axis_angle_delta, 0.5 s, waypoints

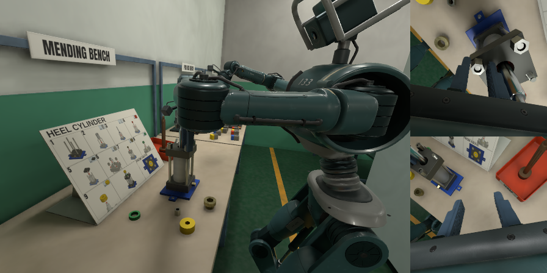R 468 -241 309, 45 45 -77, 71 -71 0, 49. L 458 63 191, 0 0 -100, 71 -70 0, 27. Base. Camera 255 674 430, 22 -93 -30, -97 -24 5

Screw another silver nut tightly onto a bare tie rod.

right position: 0.0 0.0 0.0
left position: 0.0 0.0 0.0; rotation: 0.01 -0.01 1.00 33.6
base: 0.0 0.0 0.0
